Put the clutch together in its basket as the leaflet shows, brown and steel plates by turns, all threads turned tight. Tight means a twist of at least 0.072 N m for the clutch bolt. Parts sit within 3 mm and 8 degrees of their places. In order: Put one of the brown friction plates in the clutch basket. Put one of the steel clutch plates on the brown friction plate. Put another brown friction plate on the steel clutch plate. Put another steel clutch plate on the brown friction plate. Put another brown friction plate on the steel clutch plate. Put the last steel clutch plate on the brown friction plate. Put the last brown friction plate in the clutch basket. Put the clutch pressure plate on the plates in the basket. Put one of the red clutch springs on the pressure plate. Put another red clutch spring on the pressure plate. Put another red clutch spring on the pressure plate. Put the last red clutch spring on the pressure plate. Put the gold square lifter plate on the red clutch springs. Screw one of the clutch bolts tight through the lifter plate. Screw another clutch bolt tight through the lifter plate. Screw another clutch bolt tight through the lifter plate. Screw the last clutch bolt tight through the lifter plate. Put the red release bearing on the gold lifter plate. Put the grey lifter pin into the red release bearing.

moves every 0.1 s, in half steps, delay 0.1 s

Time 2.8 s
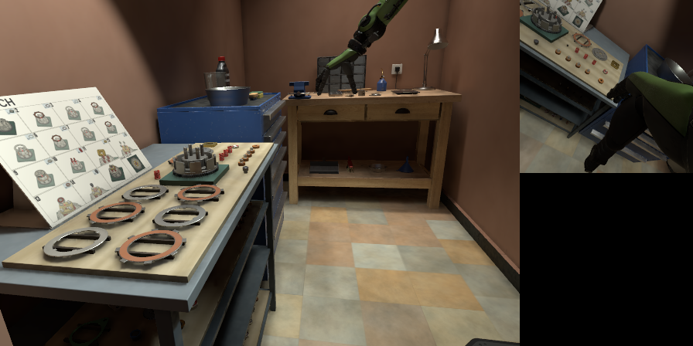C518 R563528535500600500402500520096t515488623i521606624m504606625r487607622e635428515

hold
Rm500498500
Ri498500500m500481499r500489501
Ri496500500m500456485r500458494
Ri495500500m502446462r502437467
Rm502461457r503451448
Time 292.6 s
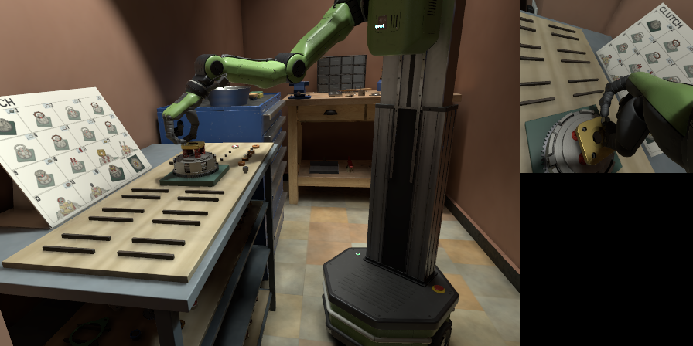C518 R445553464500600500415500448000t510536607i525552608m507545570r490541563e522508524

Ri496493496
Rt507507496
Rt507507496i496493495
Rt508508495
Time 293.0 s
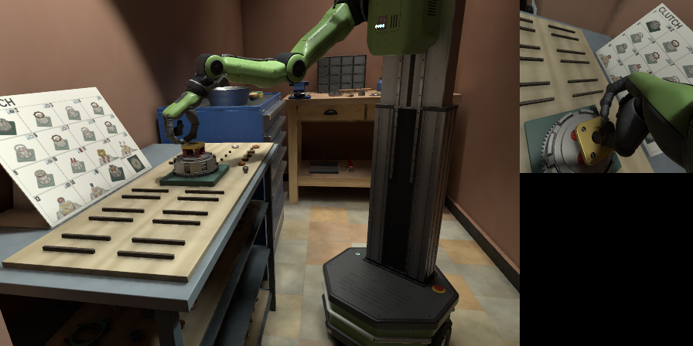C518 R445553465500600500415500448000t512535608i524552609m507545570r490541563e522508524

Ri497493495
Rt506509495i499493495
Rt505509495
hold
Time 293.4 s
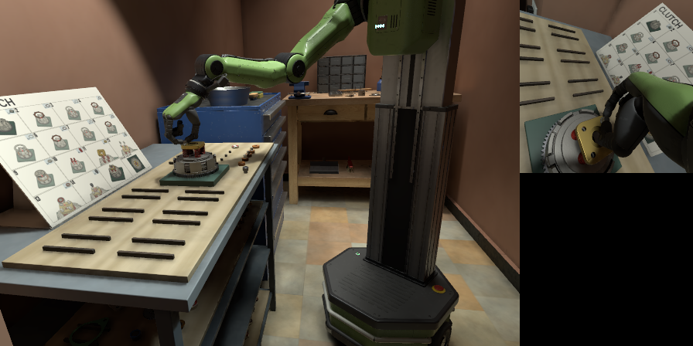C518 R445553465500600500415500448001t517534607i520554609m507545570r490541563e522508524

Rt502499499i498503499
Rt502498499i498505499
Rt501498499i499505500
Rt496499499i503502500
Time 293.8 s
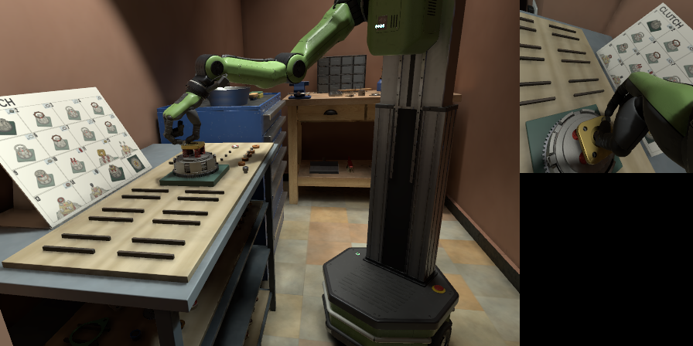C518 R445553464500600500415500448004t519532606i519557608m507545570r490541563e522508524

Rt492501500i507499500
Rt491502500i508497500
Rt494503500i505496500
Rt499505499i500495499
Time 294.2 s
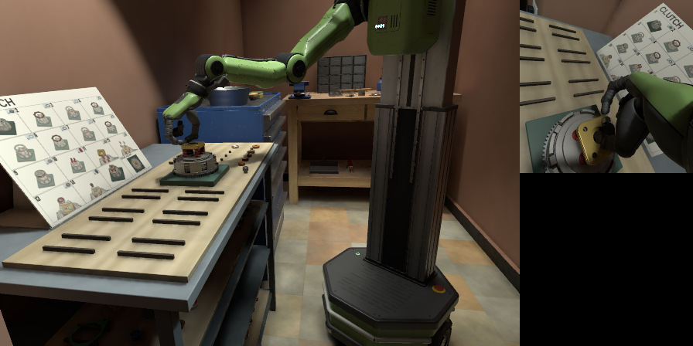C518 R445553464500600500415500448003t510533606i527557608m507545570r490541563e522508524

Rt504508498i496492497
Rt506510497i494491496
Rt507507498i496493497
hold
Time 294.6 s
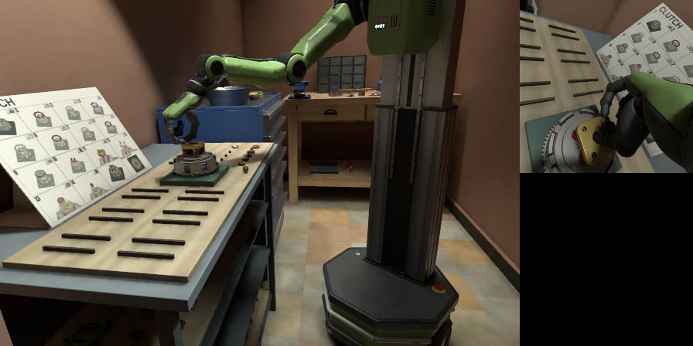C518 R445553464500600500415500448000t510536607i524553608m507545570r490541563e522508524

Rt507507497i497493496
Rt507507496i496493495
Ri496493495
Rt507508495
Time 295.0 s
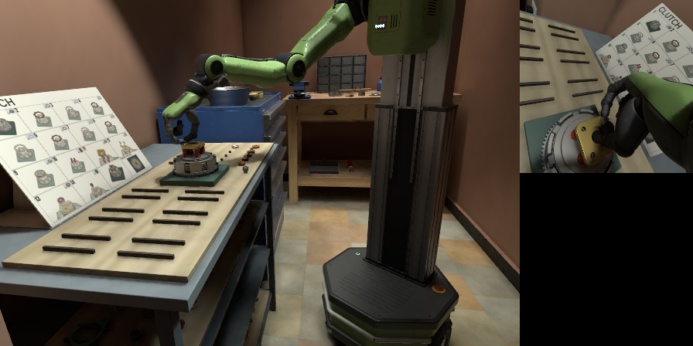C518 R444553465500600500415500448000t513534607i525552609m507545570r490541563e522508524

Rt507509495
Ri498493495
Rt505509495
Rt502500499i498502499
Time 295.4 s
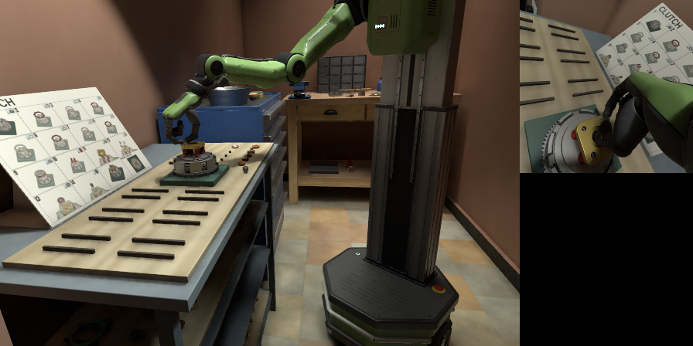C518 R445553465500600500415500448001t517534607i519554609m507545570r490541563e522508524

Rt501499499i499504500
Rt501498499i500505500
Rt498499499i502503500
Rt494500500i506500500
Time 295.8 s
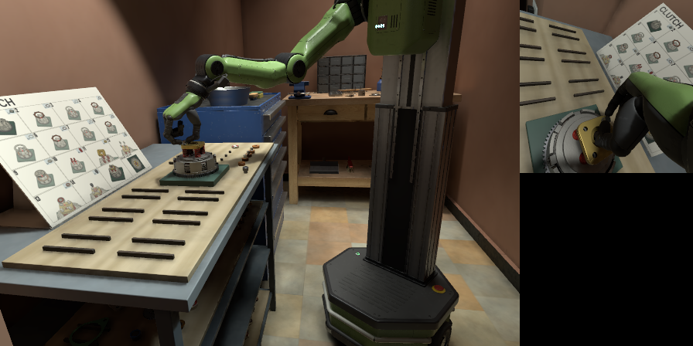C518 R445553464500600500415500448005t519532606i519558608m507545570r490541563e522508524

R498500501t491501500i508498500
Rt491502500i506497500
Rt496504499i502496499
Rt502507499i497493498
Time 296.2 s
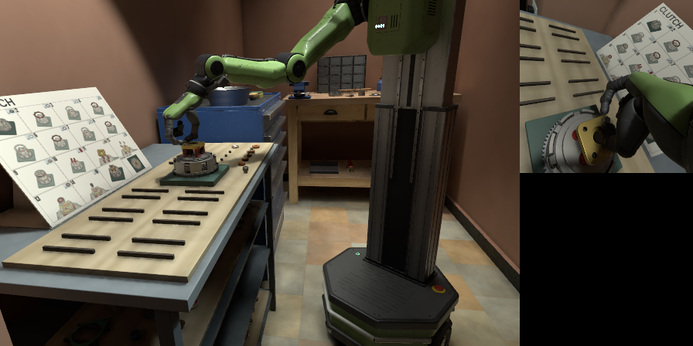C518 R445553464500600500415500448003t509533606i527556608m507545570r490541563e522508524

Rt506509497i495490496
Rt508507498
hold
Ri496494496
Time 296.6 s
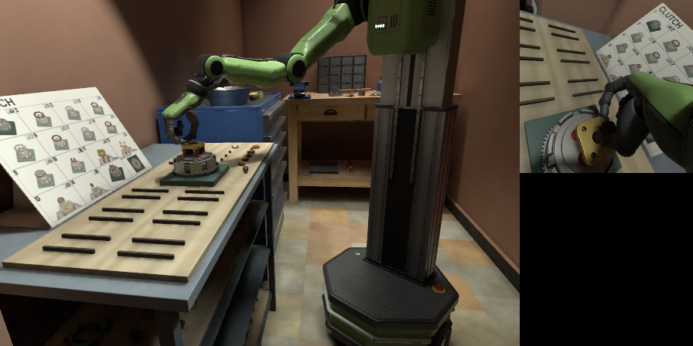C518 R445553465500600500415500448000t511536607i526552608m507545570r490541563e522508524

Rt507507496
Rt507507496
Ri495493495
Rt507508495
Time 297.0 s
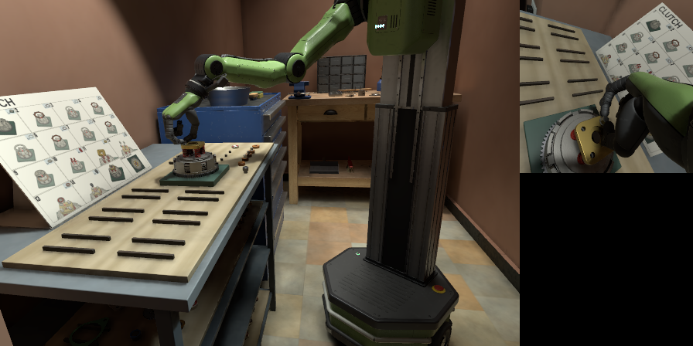C518 R444553465500600500415500448000t513535607i524552608m507545570r490541563e522508524

Rt507509495i498493495
Ri502493496
Rt502500499i500501499
Rt502499499i499503500
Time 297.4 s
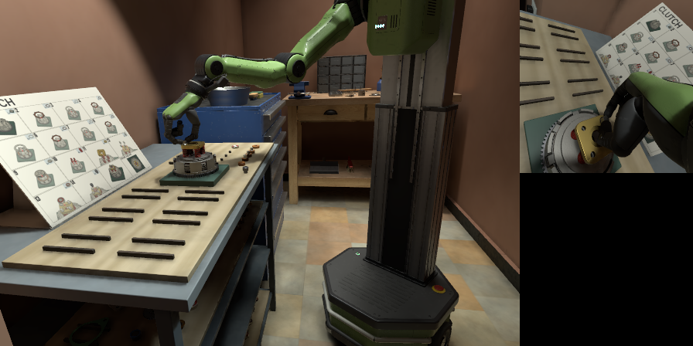C518 R445553465500600500415500448001t517534607i520554608m507545570r490541563e522508524

Rt502498499i498505500
Rt500498499i500504500
Rt496500500i504502500
Rt492501500i508498500
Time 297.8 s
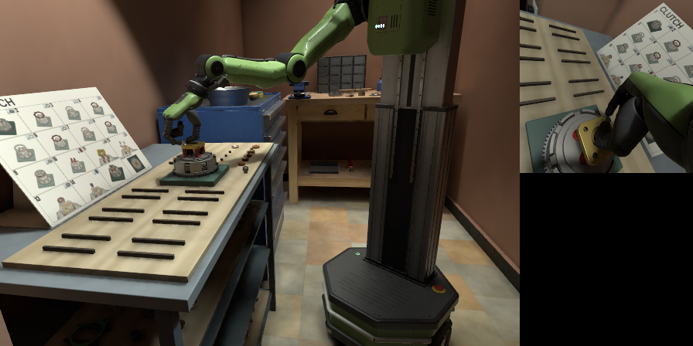C518 R445553464500600500415500448006t518531606i519559608m507545570r490541563e522508524

Rt491502500i508497500
Rt494503499i504496499
Rt500506499i499494498
Rt505509498i495491497
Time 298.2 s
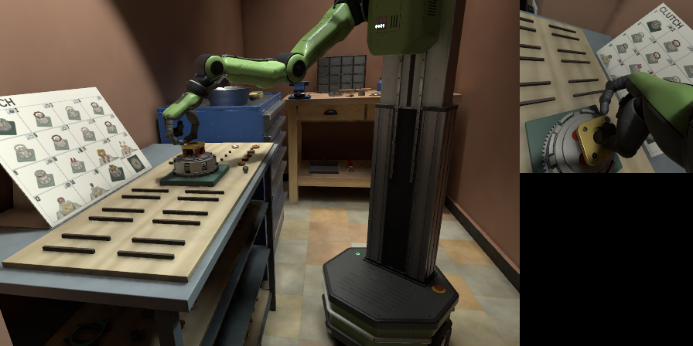C518 R445553464500600500415500448002t509534606i527555608m507545570r490541563e522508524

Rt507510497i495491496
Rt507507498i496493497
hold
Rt507506497
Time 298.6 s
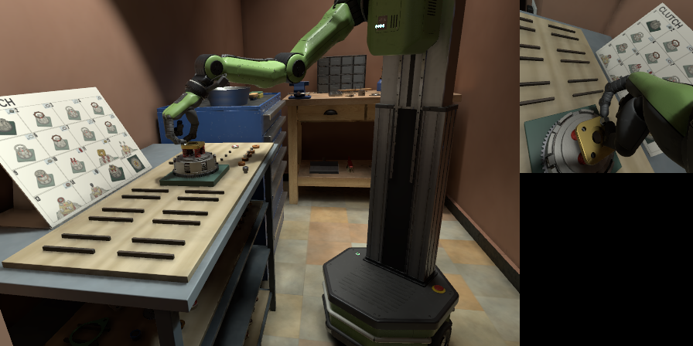C518 R445553465500600500415500448000t510536607i525552608m507545570r490541563e522508524

Rt508507496i496493495
Rt508507495
Rt508508495i497493495
Rt507509495i498493495
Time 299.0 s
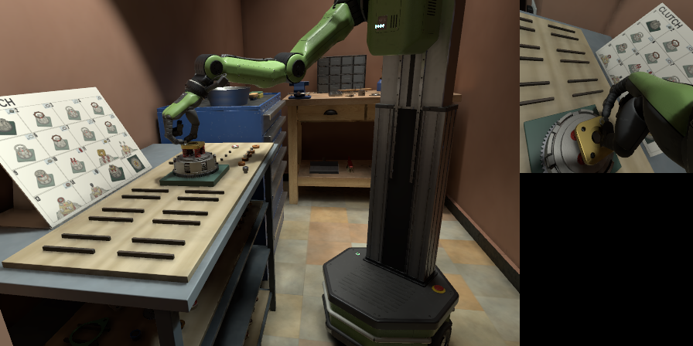C518 R444553465500600500415500448000t515534608i522553609m507545570r490541563e522508524

hold
hold
Rt502500499i500502500
Rt502498499i500505500
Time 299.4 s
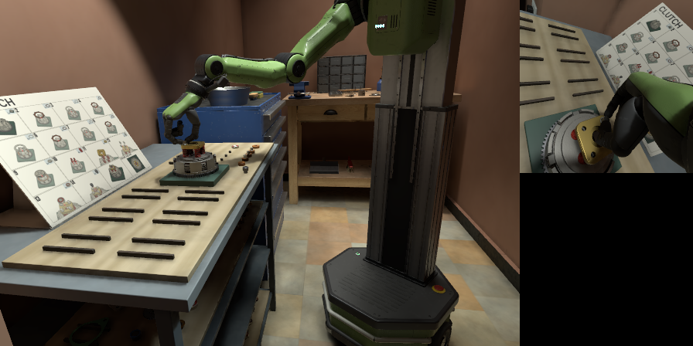C518 R445553465500600500415500448001t517534607i519554608m507545570r490541563e522508524

Rt501498499
Rt497499499i502503499
Rt493501500i506500500
Rt490502500i508497500
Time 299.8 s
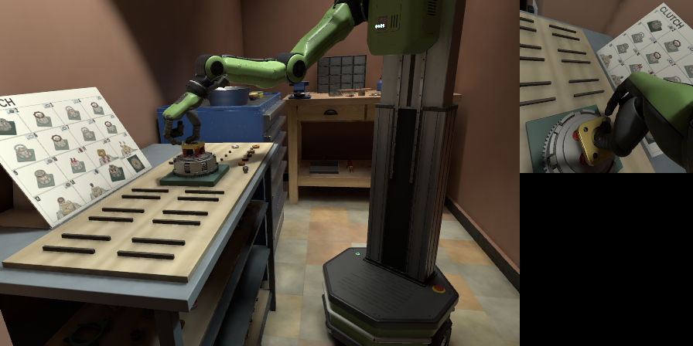C518 R445553464500600500415500448006t517531606i520559608m507545570r490541563e522508524

Rt492503500
Rt498504499i501495499
Rt504507498i497492497
Rt507509497i495490496
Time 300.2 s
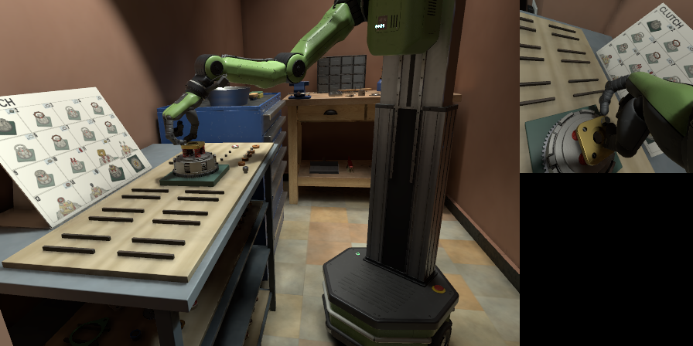C518 R445553464500600500415500448000t509535606i526554608m507545570r490541563e522508524

Rt507507498i496493497
hold
Rt507507497i496494496
Rt507507496
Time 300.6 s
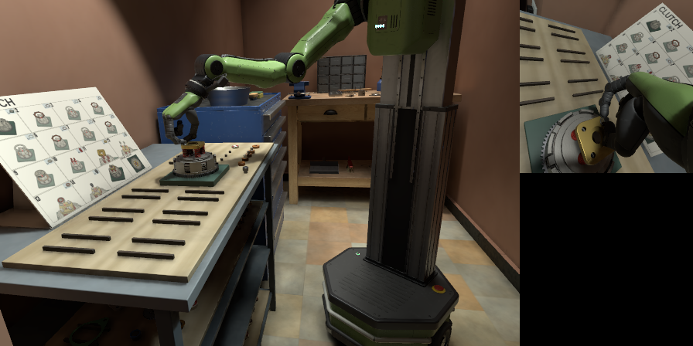C518 R445553465500600500415500448000t511535607i525552608m507545570r490541563e522508524

Rt507507496i495494495
Rt508508495
Ri497493495
Rt506509495i500493496
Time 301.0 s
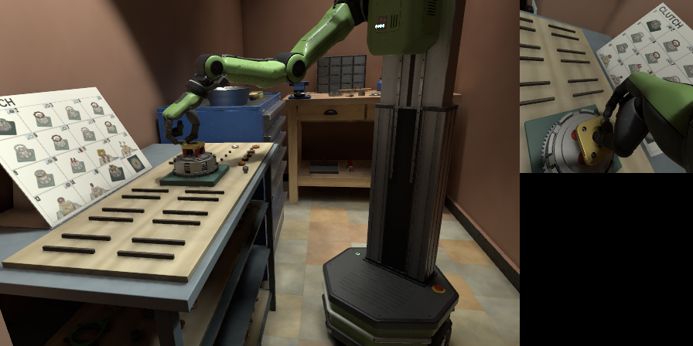C518 R445553464500600500415500448001t515534607i519554608m507545570r490541563e522508524

hold
Rt501500499i500501500
Rt501499499i500504500
Rt501498499i499505500
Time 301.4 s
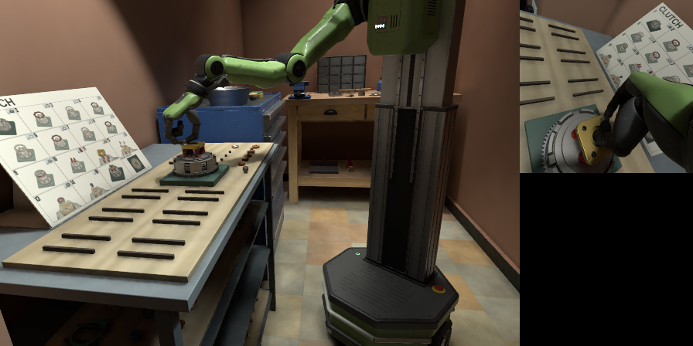C518 R445553465500600500415500448002t518533607i519555608m507545570r490541563e522508524

Rt499499499i501504499
Rt495500500i505501500
Rt491501500i508498500
Rt491502500i507496500
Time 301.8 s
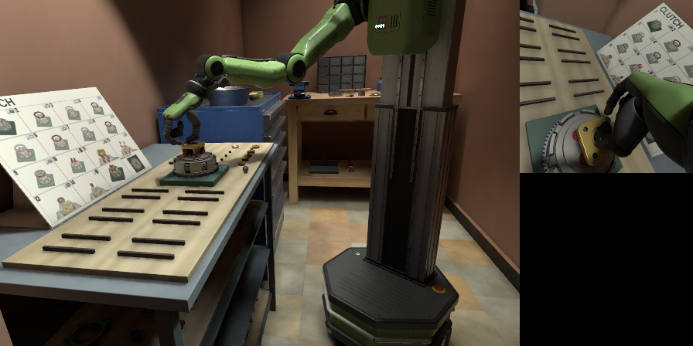C518 R445553464500600500415500448005t515532607i522559608m507545570r490541563e522508524

Rt495503499i503496499
Rt501506499i498493498
Rt506509498i495491497
Rt507509497i495491496
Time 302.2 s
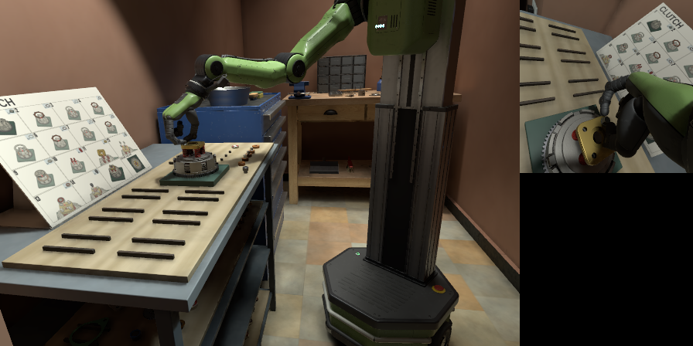C518 R445553464500600500415500448000t510536606i525552607m507545570r490541563e522508524

Rt507507498i496494497
Ri496494496
Rt507507496
Rt507507496
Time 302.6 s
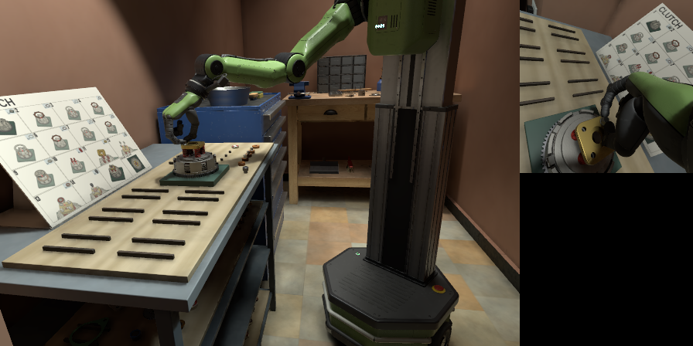C518 R445553465500600500415500448000t511535608i524553609m507545570r490541563e522508524

Rt507508495i496493495
Rt508508495
Ri497493495
hold
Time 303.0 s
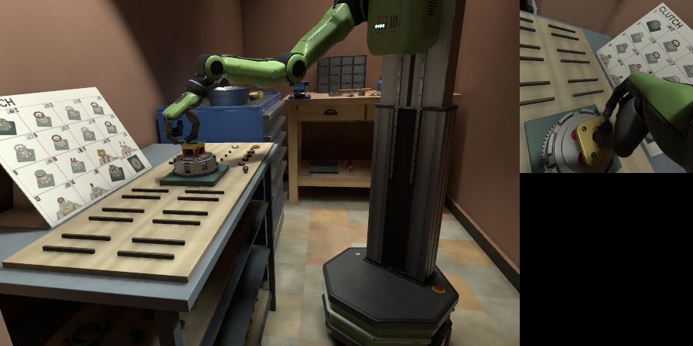C518 R445553465500600500415500448001t516534607i520554609m507545570r490541563e522508524

Ri501493496
Rt501500499i500503500
Rt501498499i499505500
Rt500498499i500505500
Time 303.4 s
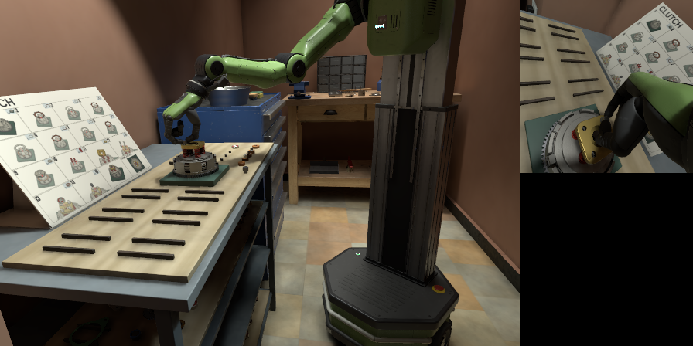C518 R445553465500600500415500448002t518533607i519555608m507545570r490541563e522508524

Rt496499500i503502500
R498500501t492501500i507499500
Rt491502500i508497500
Rt494503500i505496500
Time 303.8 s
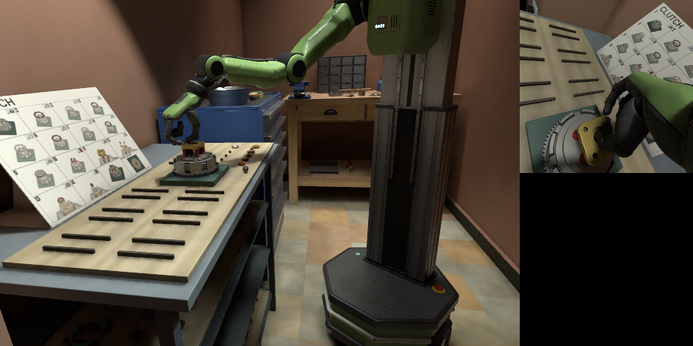C518 R445553464500600500415500448005t513532607i524558608m507545570r490541563e522508524

Rt499505499i500495499
Rt504508498i496492497
Rt507509497i495491496
Rt507506498
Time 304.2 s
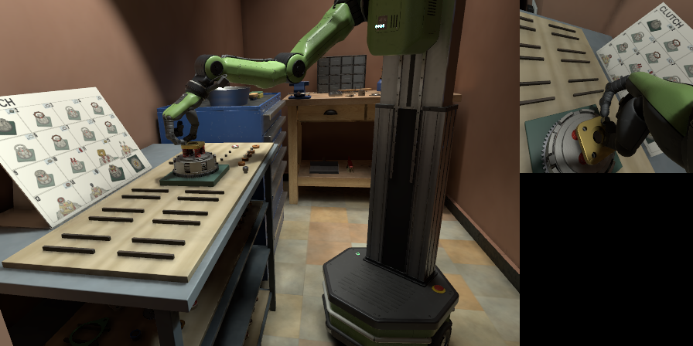C518 R445553464500600500415500448000t510536606i525552608m507545570r490541563e522508524

hold
hold
Rt507507496i495493495
Rt507507496
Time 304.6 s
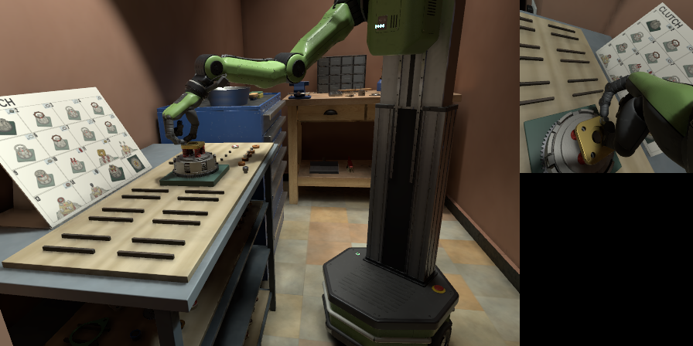C518 R445553465500600500415500448000t512535607i524553609m507545570r490541563e522508524

R502502499t508508495i497493495
Ri500493495
hold
Rt505509495
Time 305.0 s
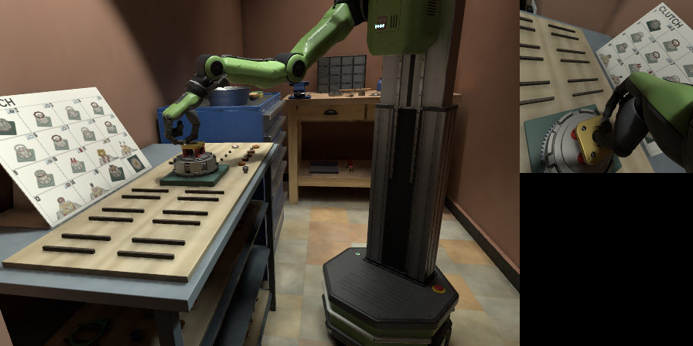C518 R445553465500600500415500448001t517534607i519554609m507545570r490541563e522508524

Rt502500499i500501499
Rt502499499i500504500
Rt501498499i500505500
Rt498499499i502503500
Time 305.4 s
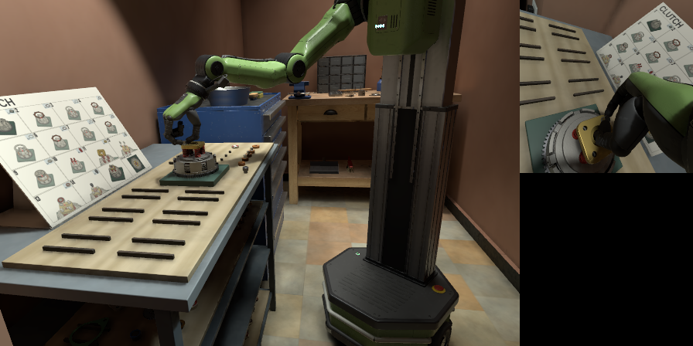C518 R445554464500600500415500448003t519533607i519557608m507545570r490541563e522508524

Rt493500500i505500500
Rt491501500i508498500
Rt491502500i506497500
Rt496504499i502496499
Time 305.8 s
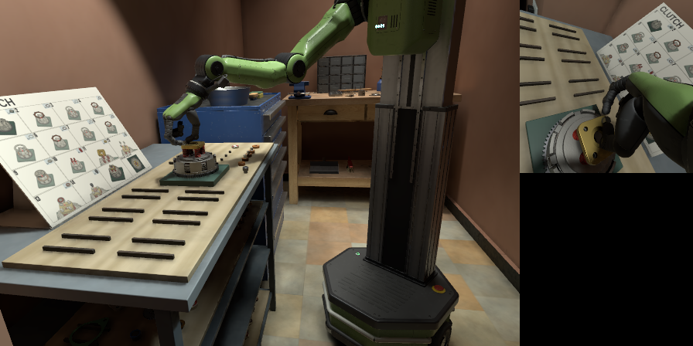C518 R445554464500600500415500448004t511532606i526557608m507545570r490541563e522508524

Rt502507499i497493498
Rt507509498i495490497
Rt508507498i496492497
hold
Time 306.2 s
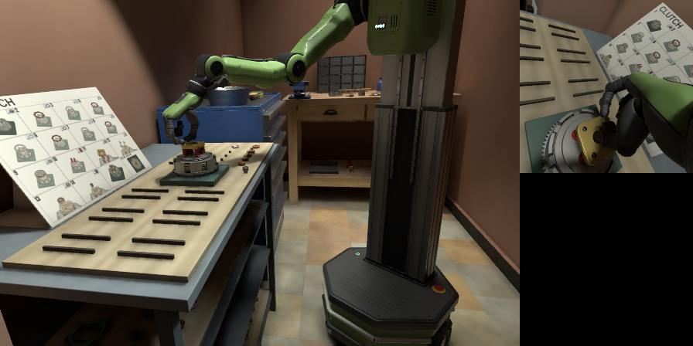C518 R445553464500600500415500448000t510536607i525552608m507545570r490541563e522508524

hold
Rt507507496i495494495
hold
Rt508508495
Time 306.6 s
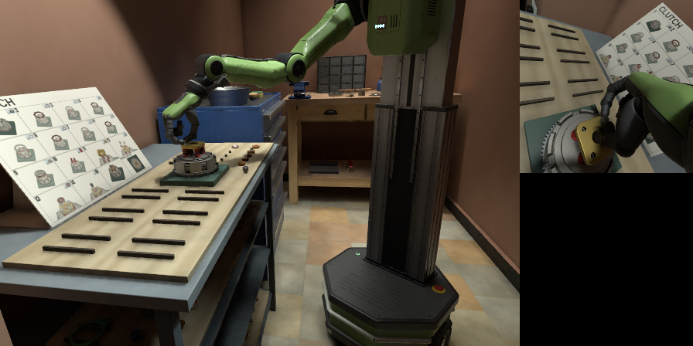C518 R445553464500600500415500448000t512535607i522553609m507545570r490541563e522508524

Ri500493495
Rt506509495i501493496
hold
Rt502500500i499500500
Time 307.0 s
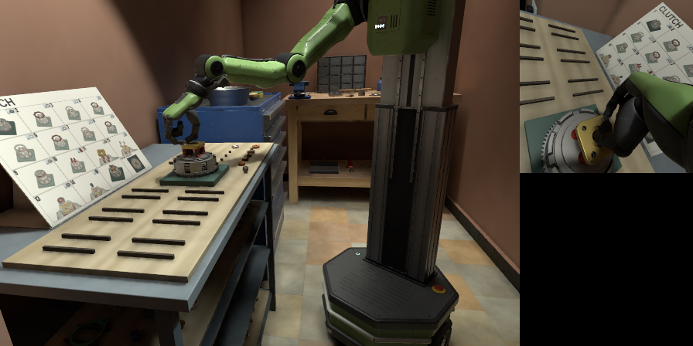C518 R445553465500600500415500448001t517534607i520554608m507545570r490541563e522508524

Rt502499499i499503499
Rt502498499i499505500
Rt500498499i501504500
Rt495500499i504502500
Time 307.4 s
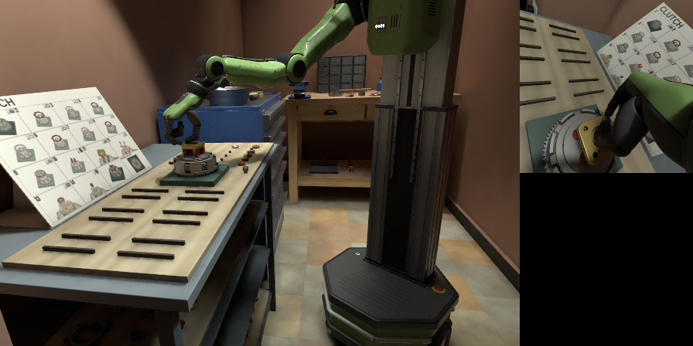C518 R445554464500600500415500448005t519532606i518558608m507545570r490541563e522508524

Rt492501500i508498500
Rt491502500i507497500
Rt495503500i504496500
Rt500505499i499494498
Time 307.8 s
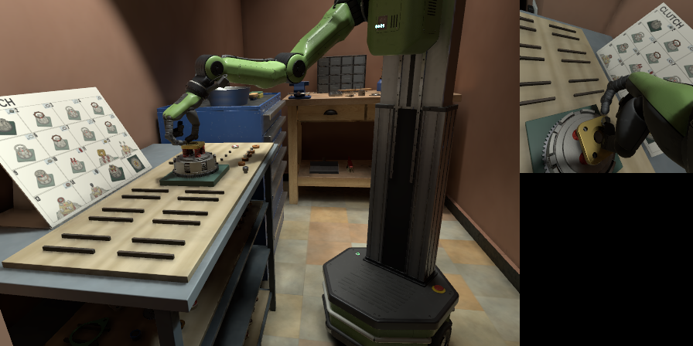C518 R445554464500600500415500448003t510533606i527557608m507545570r490541563e522508524

Rt505509498i496491497
Rt506510497i494491496
Rt507507498i496493497
Rt507507497i497493496
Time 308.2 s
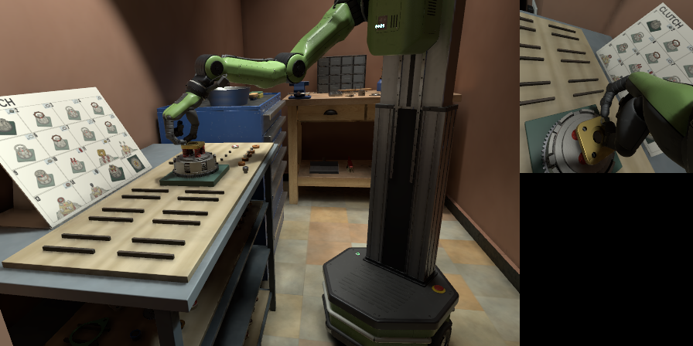C518 R445553464500600500415500448000t510536607i523553609m507545570r490541563e522508524

Ri498493496
Rt507507496i496493495
hold
Rt507508495i496493495
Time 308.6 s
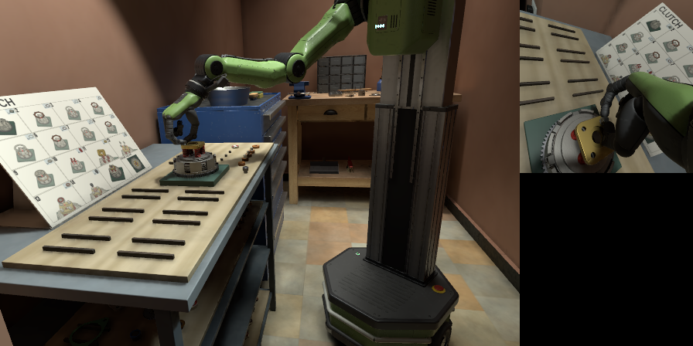C518 R444553465500600500415500448000t512535607i525552609m507545570r490541563e522508524

Rt508508495
Ri497493495
Ri500493495
Rt501500499i500502499
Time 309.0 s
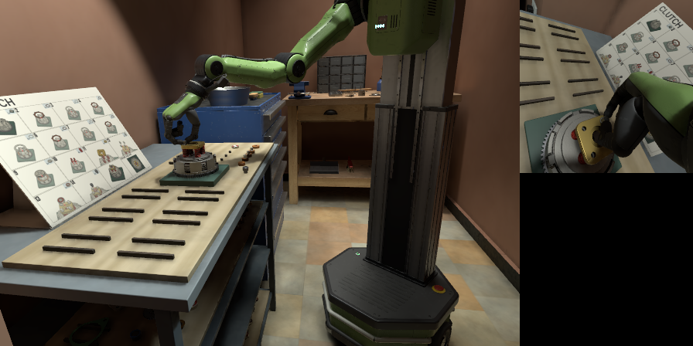C518 R445553465500600500415500448001t517534607i519554609m507545570r490541563e522508524

Rt501498499i501505500
Rt500498499
R499500498t497499499i503502500
Rt494501500i506499500
